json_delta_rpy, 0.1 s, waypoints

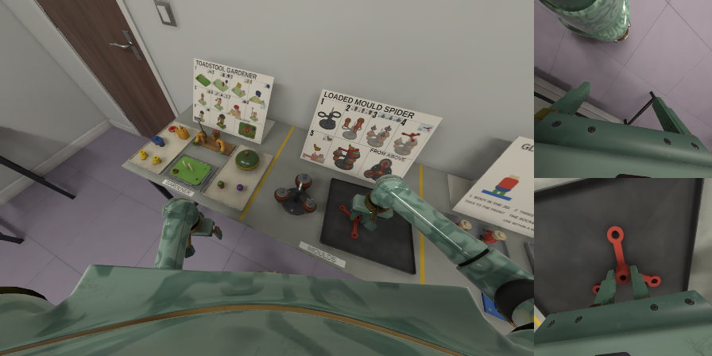R 364 -320 26, 0 1 -100, 25 97 1, 25. L 278 244 4, 0 0 -100, 0 100 0, 110. Base. Camera 107 4 660, 55 3 -83, 5 -100 0

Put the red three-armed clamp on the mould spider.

{"right": {"position": {"x": 4.1, "y": 11.8, "z": 34.0}, "rotation": {"roll": -0.3, "pitch": 0.1, "yaw": 0.0}, "grip": 0.00}, "left": {"position": {"x": -0.2, "y": 0.5, "z": -0.4}}, "base": {"forward": 0.3, "left": 0.1, "turn_left": 0.0}}
